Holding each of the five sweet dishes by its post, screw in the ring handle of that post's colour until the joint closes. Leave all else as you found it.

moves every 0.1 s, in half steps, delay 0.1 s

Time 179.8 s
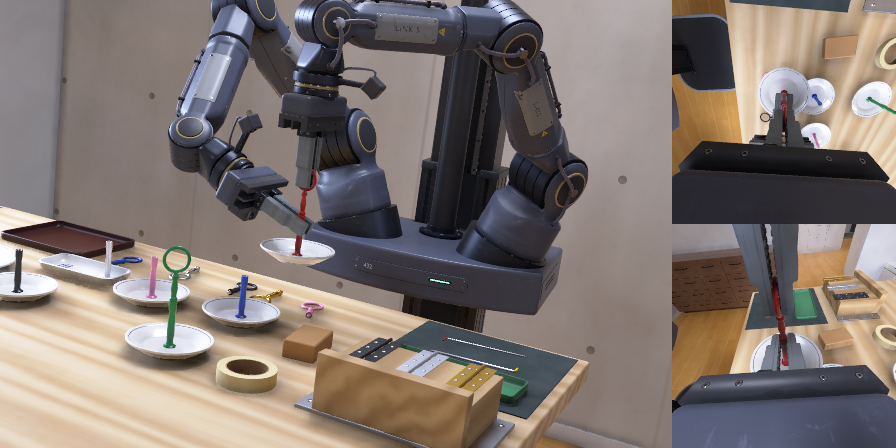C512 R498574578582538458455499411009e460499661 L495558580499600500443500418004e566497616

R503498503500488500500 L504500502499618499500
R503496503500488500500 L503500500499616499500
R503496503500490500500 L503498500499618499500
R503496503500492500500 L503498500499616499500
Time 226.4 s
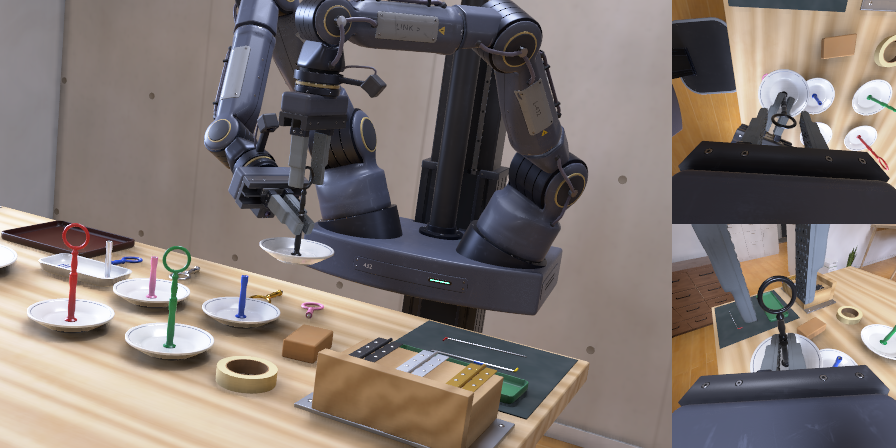C512 R497573577557538427422499438010e468489668 L496558579500600500468500405045e565496617

L503498503500382500500
L503498500501382501500
L503498500501384501500
L503498500500384500500
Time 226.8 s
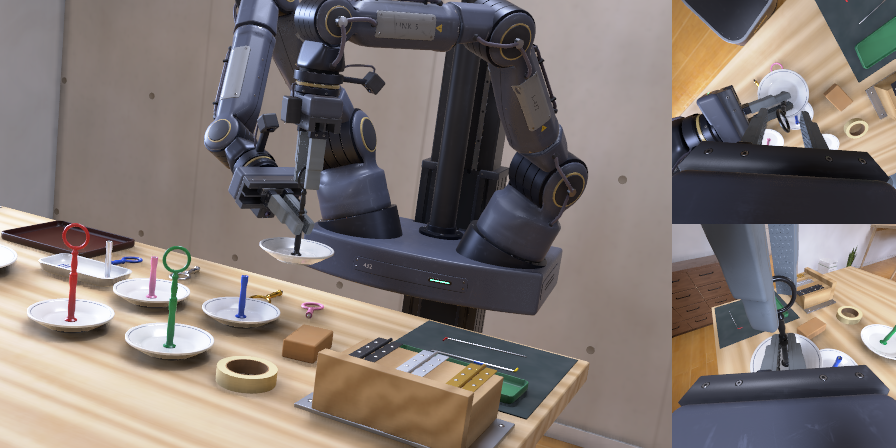C512 R497573577557538427422499438010e468489668 L496558579500600500550500413045e563495621

L503498503500384500500
L501498501500382500500
L501498501500384500500
L503500500500382500500
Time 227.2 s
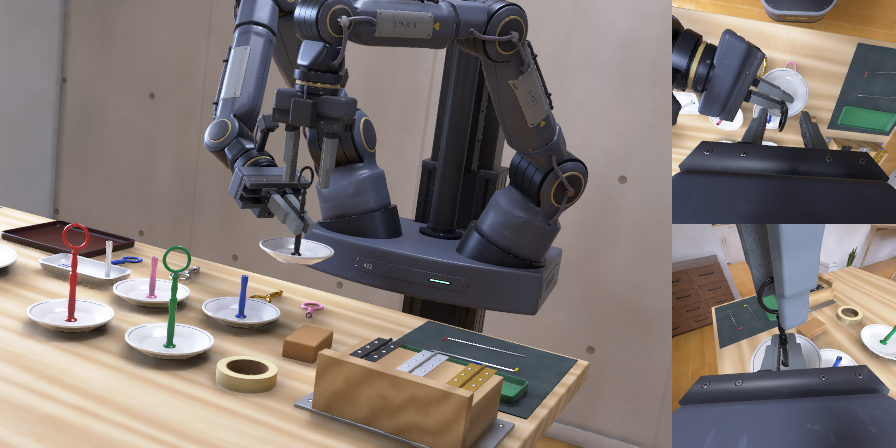C512 R497573577557538427422499438010e468489668 L496558579500600500595500469045e561494624

L504500502499382501500
L504498502499382501500
L503496503500382500500
L501498501501382501500
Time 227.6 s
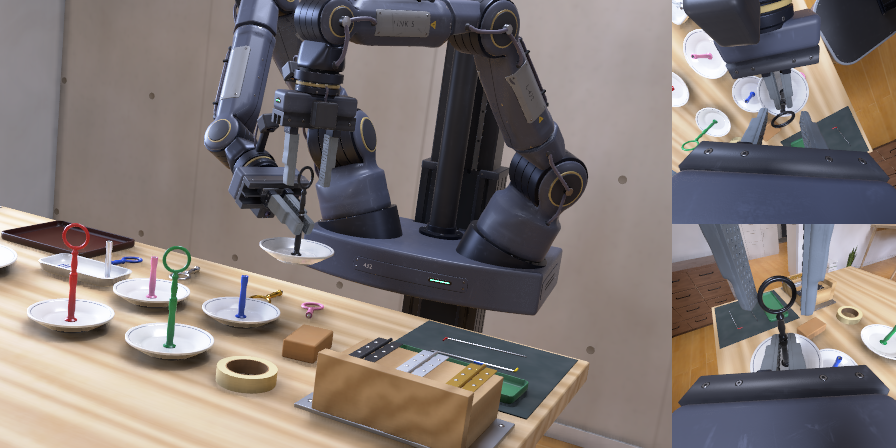C512 R497573577557538427422499438010e468489668 L496558579500600500587500550045e558493627

L503500500501384501500
L503498500500382500500
L503498503500382500460
L503498503499382501460
